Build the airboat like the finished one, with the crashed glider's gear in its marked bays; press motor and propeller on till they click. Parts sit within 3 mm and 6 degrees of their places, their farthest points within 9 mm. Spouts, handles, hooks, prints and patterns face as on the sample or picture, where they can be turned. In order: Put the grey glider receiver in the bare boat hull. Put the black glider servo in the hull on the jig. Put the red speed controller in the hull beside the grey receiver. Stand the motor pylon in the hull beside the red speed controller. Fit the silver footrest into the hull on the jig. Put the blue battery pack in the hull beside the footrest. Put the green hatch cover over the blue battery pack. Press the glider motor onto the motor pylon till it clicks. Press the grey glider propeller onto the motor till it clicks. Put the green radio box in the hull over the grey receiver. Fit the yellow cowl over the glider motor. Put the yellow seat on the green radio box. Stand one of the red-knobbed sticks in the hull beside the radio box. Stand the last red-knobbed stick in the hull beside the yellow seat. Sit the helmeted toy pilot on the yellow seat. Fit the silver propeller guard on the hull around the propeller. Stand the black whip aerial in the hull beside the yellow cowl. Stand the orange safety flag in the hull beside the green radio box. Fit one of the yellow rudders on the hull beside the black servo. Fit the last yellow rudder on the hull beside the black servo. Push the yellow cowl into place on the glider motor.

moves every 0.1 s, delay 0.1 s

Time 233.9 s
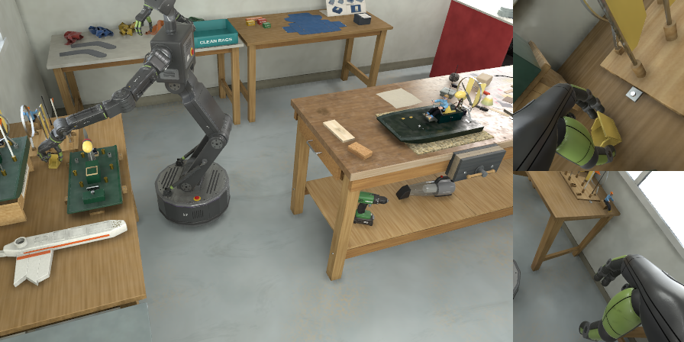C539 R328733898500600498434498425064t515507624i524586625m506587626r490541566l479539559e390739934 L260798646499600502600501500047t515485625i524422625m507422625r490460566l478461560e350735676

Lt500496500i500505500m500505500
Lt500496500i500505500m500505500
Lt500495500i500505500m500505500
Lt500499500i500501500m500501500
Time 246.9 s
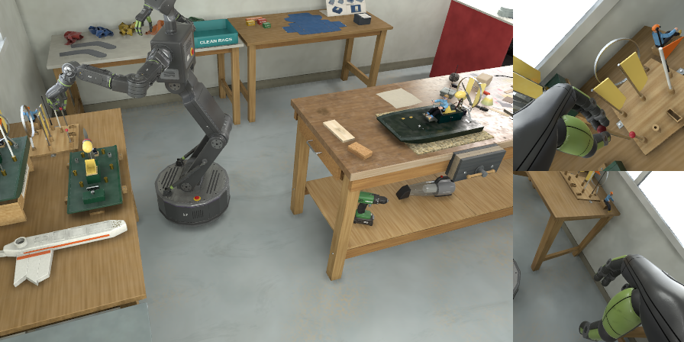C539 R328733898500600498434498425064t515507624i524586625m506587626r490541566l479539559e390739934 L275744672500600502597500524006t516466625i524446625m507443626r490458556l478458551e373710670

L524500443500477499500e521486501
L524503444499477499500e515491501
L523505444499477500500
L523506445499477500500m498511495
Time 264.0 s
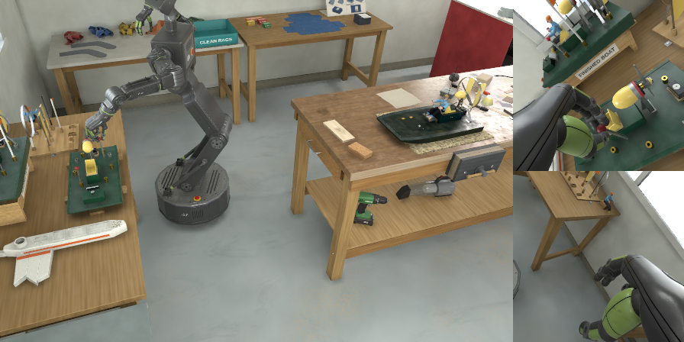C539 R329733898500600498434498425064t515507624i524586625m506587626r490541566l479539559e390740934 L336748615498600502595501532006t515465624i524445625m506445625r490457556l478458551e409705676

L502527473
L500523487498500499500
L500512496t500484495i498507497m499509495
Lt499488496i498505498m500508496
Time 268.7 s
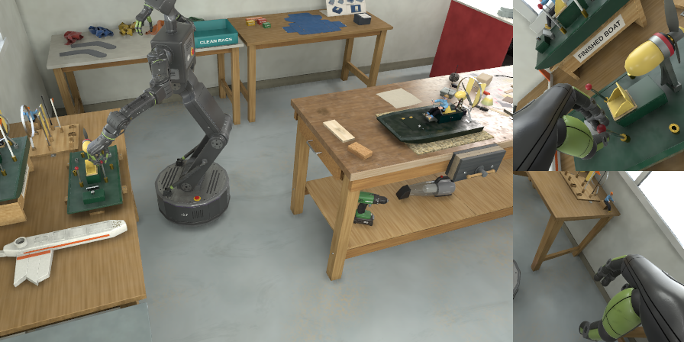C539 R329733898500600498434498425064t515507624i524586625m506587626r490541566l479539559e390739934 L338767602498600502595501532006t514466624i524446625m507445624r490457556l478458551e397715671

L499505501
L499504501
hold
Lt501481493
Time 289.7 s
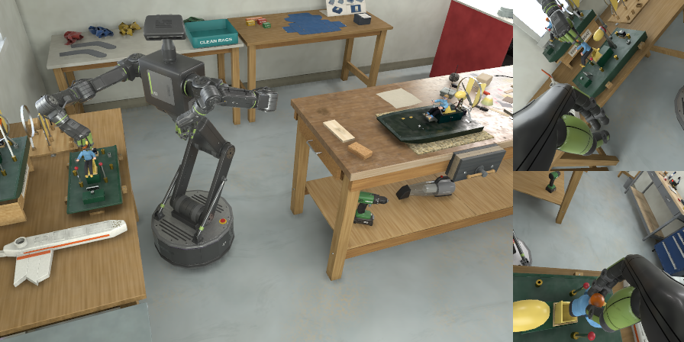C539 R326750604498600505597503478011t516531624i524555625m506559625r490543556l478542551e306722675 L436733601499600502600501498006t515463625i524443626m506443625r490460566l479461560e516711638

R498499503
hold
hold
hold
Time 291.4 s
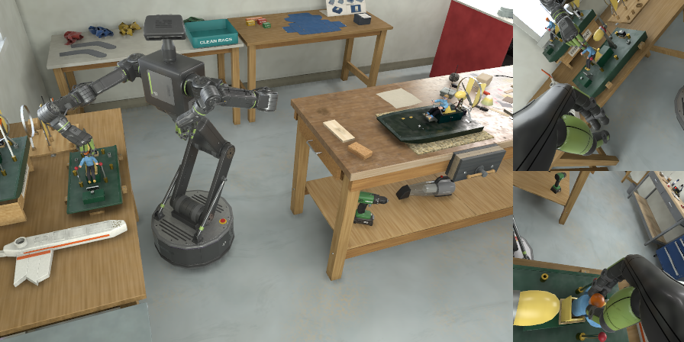C539 R325759605500600502598501482011t515531624i523555625m506559625r490543556l478542551e304728677 L436733601500600502600500498006t515463625i524443626m506443625r490460566l479461560e516711638

hold
hold
R501498502498501500500
R501500502
R499503504499501501500
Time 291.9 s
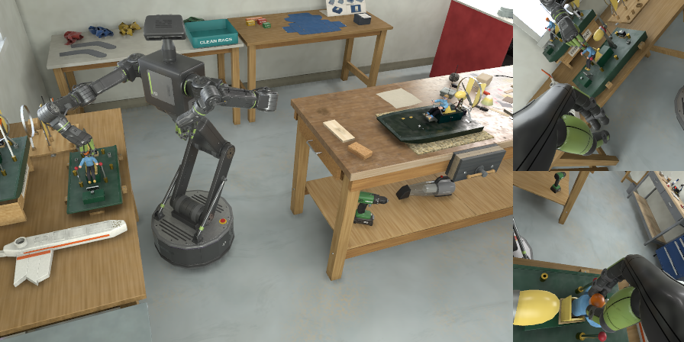C539 R325759605500600501598501482011t515531624i523555625m506559625r490543556l478542551e304729677 L436733601500600502600500498006t515463625i524443626m506443625r490460566l479461560e516711638

R499504504
R499504504500500500500
R500504503
R500505502
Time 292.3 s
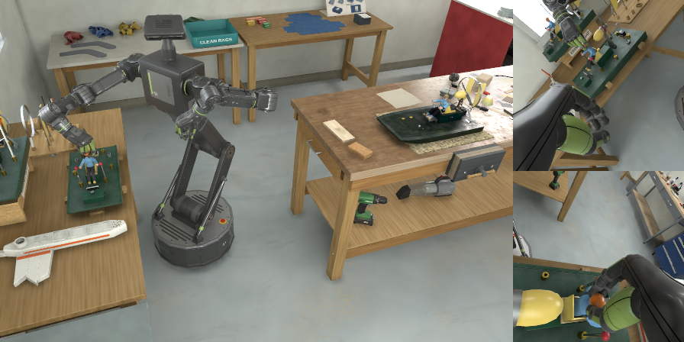C539 R325761606499600501598501481011t515531624i523555625m506559625r490543556l478542551e303730679 L436733601500600502600500498006t515463625i524443626m506443625r490460566l479461560e516711638

R499505502
R500499502
Rt500518494m500490495
hold
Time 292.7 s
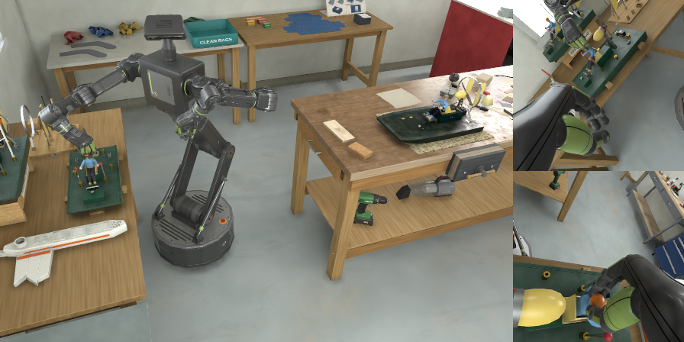C539 R325762606499600501598501481011t515531624i523555625m506559625r490543556l478542551e303731679 L436733601500600502600501498006t515463625i524443626m506443625r490460566l479461560e516711638

R499499501
hold
hold
Rt501517495
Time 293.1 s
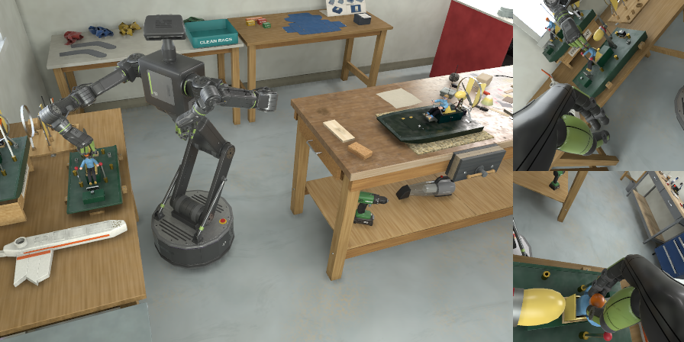C539 R325762606499600501598501481011t515531624i523555625m507559625r490543556l478542551e303731679 L435733601500600502600500498006t515463625i524443626m506443625r490460566l479461560e516711638

R499498502t501516495i499494498m499491496
R499498503500501500500
R499498503500502501500
R499499503500502501500
hold
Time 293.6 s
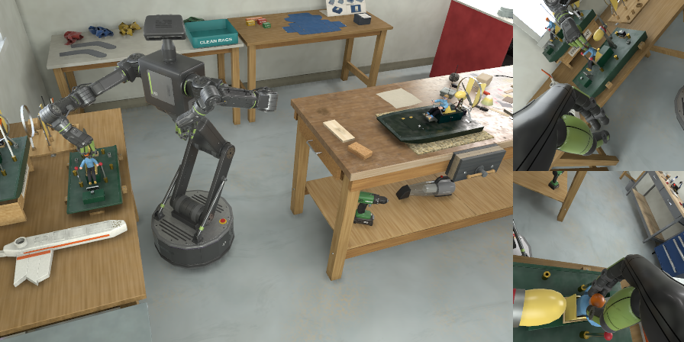C539 R325762606498600501598502480011t515531624i524555625m507559625r490543556l478542551e302731680 L436733601500600502600500498006t515463625i524443626m506443625r490460566l479461560e516711638

R500500502
hold
hold
Rt501512497i499496499m499493497
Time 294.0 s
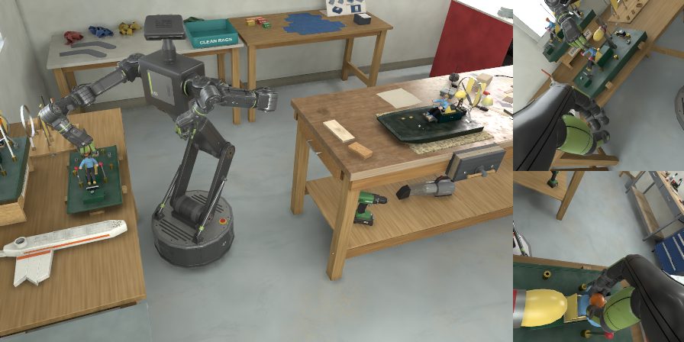C539 R325762607498600501598502479011t515531624i524555625m507559625r490543556l478542551e302731680 L436733601500600502600500498006t515463625i524443626m506443625r490460566l479461560e516711638

Rt500504499i500499499m500498499
Rt500499500i500501500m500501500
Rt500497500i500503500m500503500
Rt500495500i500505500m500505500
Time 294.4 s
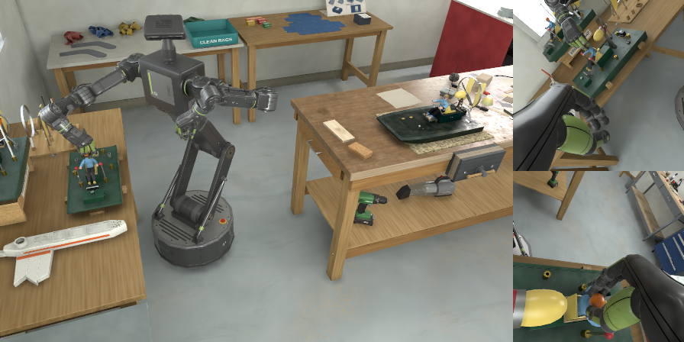C539 R325762607498600501598502479013t515530624i524556625m506560625r490543556l478542551e302731680 L436733601500600502600500498006t515463625i524443626m506443625r490460566l479461560e516711638

Rt500492500i500513500m500509500r500500503l501498502
Rt500496500i500511500m500507500r500499504l500499503
Rt500499500r500498507l501498505
Rt500502500r500499504l500499503
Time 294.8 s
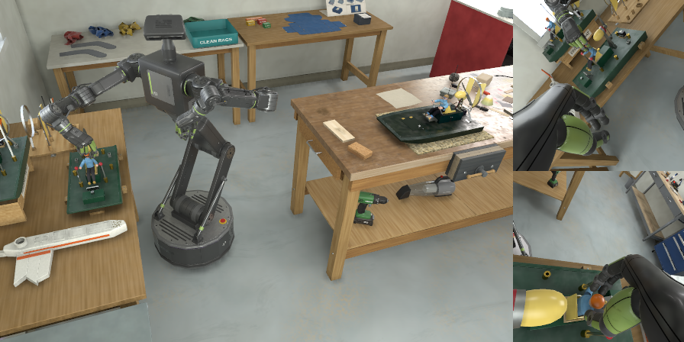C539 R325762607498600501598502479030t515523624i524567625m506569625r490542558l478541553e302731680 L436733601500600502600500498006t515463625i524443626m506443625r490460566l479461560e516711638

Rr500501503
Rm500499500r500500502l500500502
hold
Rr500500502
R500497501t500502500i500497500m500498500r500499502l501499502
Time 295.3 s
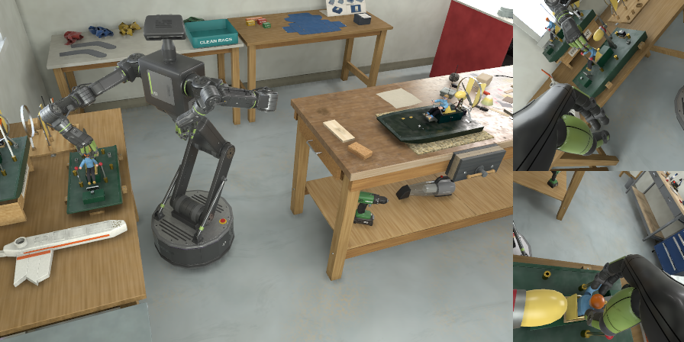C539 R325762607498600501598502479029t515525624i524569625m506569625r490541564l478540558e302731680 L436733601500600502600500498006t515463625i524443626m506443625r490460566l479461560e516711638

R500488501t501506499i500498500m500497499r500499501
R499477502500502500500t500502500i500498500m500498500r500499501
R491468507500510500500t501507499i499497500m500496499r500500499
R479464513500518500500t500498500i500501500m500501500r500500501
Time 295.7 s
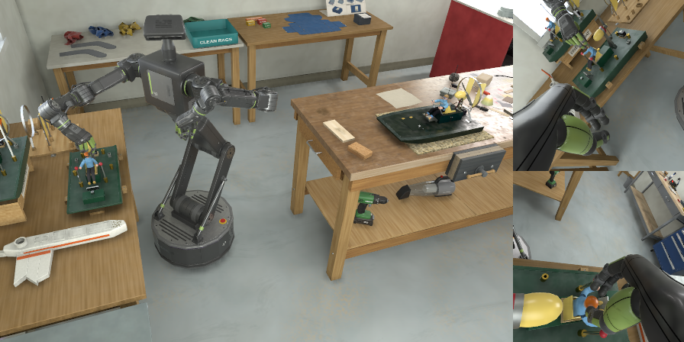C539 R324756607498600502597502476023t515528624i524567625m506566625r490540566l479539559e302729679 L436733601500600502600501498006t515463625i524443626m506443625r490460566l479461560e516711638

R463469523500526500500t500498500i500500501m500501500
R452476532499531499500i500501500
R446484537499534499500t500499501e465502552
R446488538500535500500
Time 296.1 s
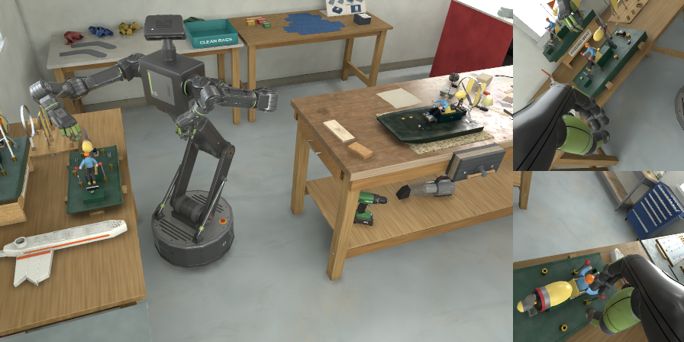C539 R305743619499600502576501435024t515527624i523566625m506566625r490540567l479539559e287728698 L435733601500600502600500498006t515463625i524443626m506443625r490460566l479461560e516711638

R447491538500535500500
R448492539499536500500
R448494540499537500500
R448494540500537500500
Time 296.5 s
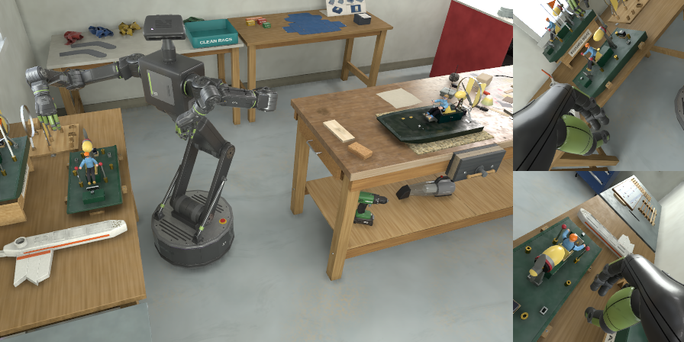C539 R282740635500600501532501405024t515527625i523567625m506566625r490540567l479539559e278728722 L436733601499600502600501498006t515463625i524443626m506443625r490460566l479461560e516711638

R449496541500537500500
R449496541499537500500e497494547
R450497542499537500500e499491543
R450497543500537500500
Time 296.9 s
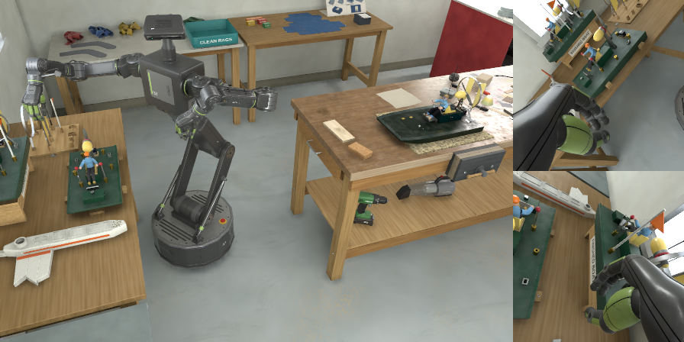C539 R262739650501600500484500401024t515527625i523567625m506566625r490540567l479539559e277727737 L435733601500600502600501498006t515463625i524443626m506443625r490460566l479461560e516711638

R451499543500537500500
R451499543499536501500
R452500544499535501500
R453500544500534500500
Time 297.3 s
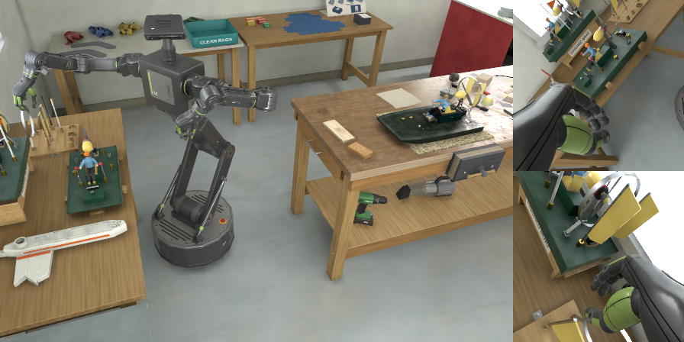C539 R238739670501600498431499428024t515527625i523567625m506566625r490540567l479539559e278724754 L435733601500600502600500498006t515463625i524443626m506443625r490460566l479461560e516711638

R456502542500531500500
R461505539500528501500
R472509529500522501500
R483511519500516500500
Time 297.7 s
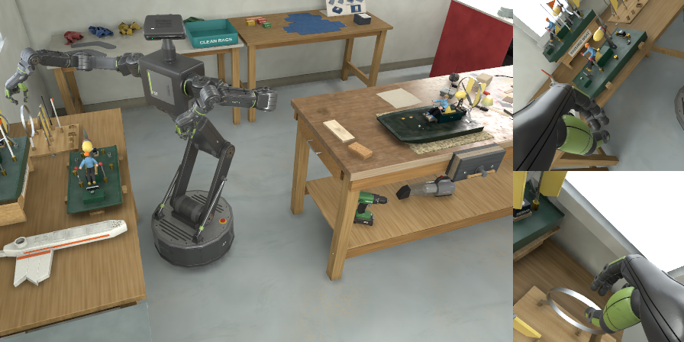C539 R222741685500600498409499459024t515527625i523567625m506566625r490540567l479539559e279723757 L435733601500600502600500498006t515463625i524443626m506443625r490460566l479461560e516711638

R493507508500508500500
R499502503
hold
hold
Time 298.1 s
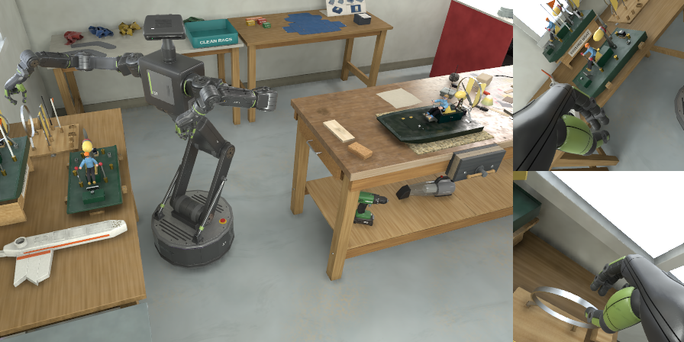C539 R219744688500600498405499468024t515527625i523567625m506566625r490540567l479539559e280724759 L435733601500600502600500498006t515463625i524443626m506443625r490460566l479461560e516711638

hold
hold
R501499499
R502499499
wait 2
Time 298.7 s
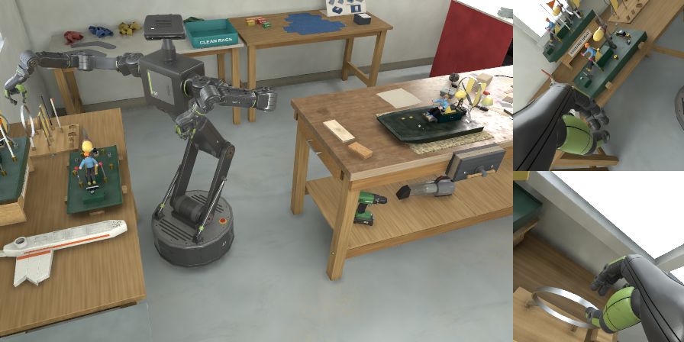C539 R220744688500600498405499468024t515527625i523567625m506566625r490540567l479539559e279724759 L435733601500600502600500498006t515463625i524443626m506443625r490460566l479461560e516711638

hold
R500505500
R500512499501500500500
R501515500
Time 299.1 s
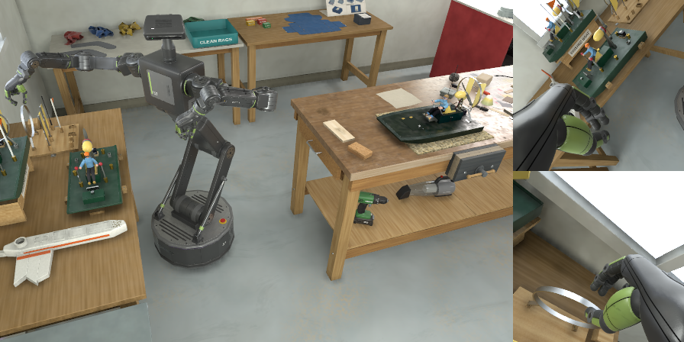C539 R220746687500600498405500468024t515527625i523567625m506566625r490540567l479539559e280724759 L435733601500600502600500498006t515463625i524443626m506443625r490460566l479461560e516711638

R501515500t500506499i500496500m500496500
R500512500
R500509500t500505500i500496500m500496500
Rt500503500i500496500m500496500
